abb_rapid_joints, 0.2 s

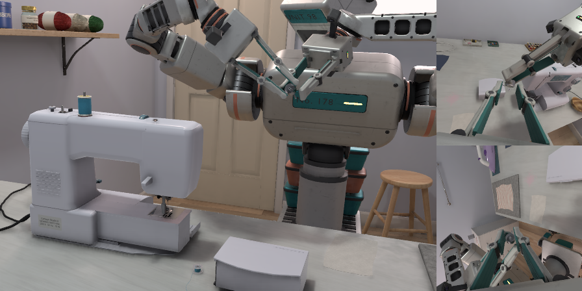R joints 146 41 -105 88 -46 77 10, 608 -79 365, -6 79 -62, 12 -61 -79, 22. L joints 143 17 -84 120 -144 95 -119, 576 -62 355, 78 -36 -52, -40 -92 5, 34. Torso joints 139. Camera 1520 37 452, -94 -26 -24, -28 96 4
T_ROB_R: MoveAbsJ [146.0,40.5,-104.6,87.8,-46.0,77.3,9.5], vmax, fine, tool0;
T_ROB_R: g_MoveTo 22.0;
T_ROB_L: MoveAbsJ [142.9,17.2,-83.8,120.3,-144.0,95.1,-119.2], vmax, fine, tool0;
T_ROB_L: g_MoveTo 34.0;
Set_torso [139.0];

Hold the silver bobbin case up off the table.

T_ROB_R: g_MoveTo 0.5;
T_ROB_L: MoveAbsJ [143.0,17.1,-83.7,120.2,-143.9,95.1,-119.2], vmax, fine, tool0;
